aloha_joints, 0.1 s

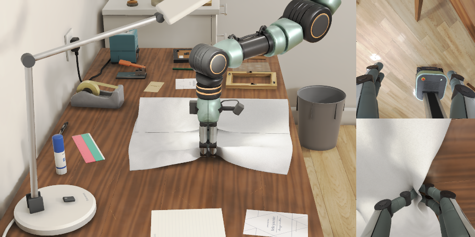R joints 37 9 51 8 -87 -49, 606 -316 736, 2 2 -100, 72 69 3, 0, tips 0 -4 141, 12 7 143, -12 7 144. L joints 26 0 85 0 -111 90, 545 238 817, 0 0 -100, 0 -100 0, 126, tips 0 75 145, 12 -74 147, -12 -74 147. Torso joints 695. Camera 1500 615 1429, -59 -69 -42, -75 66 -2
[0.450, 0.000, 1.485, -0.001, -1.935, 1.570, 1.00, 0.000, 0.075, 0.145, 0.012, -0.074, 0.147, -0.012, -0.074, 0.147, 0.651, 0.154, 0.884, 0.143, -1.522, -0.861, 0.00, 0.000, -0.004, 0.141, 0.012, 0.007, 0.143, -0.012, 0.007, 0.144, 0.695]

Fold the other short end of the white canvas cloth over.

[0.448, 0.000, 1.492, -0.001, -1.938, 1.570, 1.00, 0.000, 0.075, 0.145, 0.012, -0.074, 0.147, -0.012, -0.074, 0.147, 0.535, 0.240, 1.158, 0.305, -1.625, -0.850, 0.00, 0.000, 0.013, 0.131, 0.012, -0.009, 0.136, -0.012, -0.008, 0.136, 0.695]
